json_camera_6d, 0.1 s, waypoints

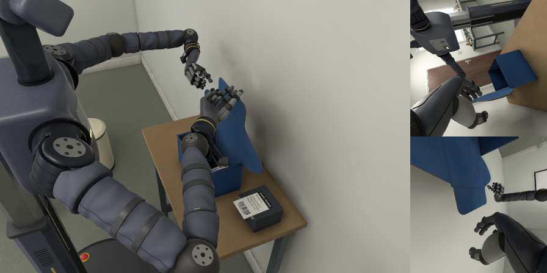R 88 -128 931, 70 -71 3, -29 -25 92, 36, tips 15 21 125, 24 72 125, 7 73 125, -10 40 66, -21 39 60. L 2 -214 1265, 70 71 -10, 61 -52 59, 36, tips 15 -21 124, 21 -72 125, 4 -72 125, -13 -73 121, -28 -75 109. Base. Camera 1738, 0 -75 -66
{"right": {"position": [0.088, -0.128, 0.931], "rotation": [0.651, 0.656, 0.383, -0.294, -0.247, 0.923], "gripper": 0.036, "thumb": [0.015, 0.021, 0.125], "index": [0.024, 0.072, 0.125], "middle": [0.007, 0.073, 0.125], "ring": [-0.010, 0.040, 0.066], "little": [-0.021, 0.039, 0.060]}, "left": {"position": [0.002, -0.214, 1.265], "rotation": [-0.371, 0.474, 0.798, 0.610, -0.523, 0.594], "gripper": 0.036, "thumb": [0.015, -0.021, 0.124], "index": [0.021, -0.072, 0.125], "middle": [0.004, -0.072, 0.125], "ring": [-0.013, -0.073, 0.121], "little": [-0.028, -0.075, 0.109]}, "base": [0.000, 0.000, 0.000]}

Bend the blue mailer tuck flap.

{"right": {"position": [0.092, -0.132, 0.942], "rotation": [0.345, 0.726, 0.594, -0.329, -0.499, 0.802], "gripper": 0.036, "thumb": [0.015, 0.021, 0.125], "index": [0.023, 0.072, 0.125], "middle": [0.007, 0.073, 0.125], "ring": [-0.010, 0.040, 0.067], "little": [-0.021, 0.039, 0.060]}, "left": {"position": [0.002, -0.213, 1.265], "rotation": [-0.377, 0.474, 0.796, 0.604, -0.525, 0.599], "gripper": 0.036, "thumb": [0.015, -0.022, 0.125], "index": [0.020, -0.073, 0.126], "middle": [0.004, -0.072, 0.125], "ring": [-0.013, -0.073, 0.121], "little": [-0.028, -0.075, 0.109]}, "base": [0.000, 0.000, 0.000]}
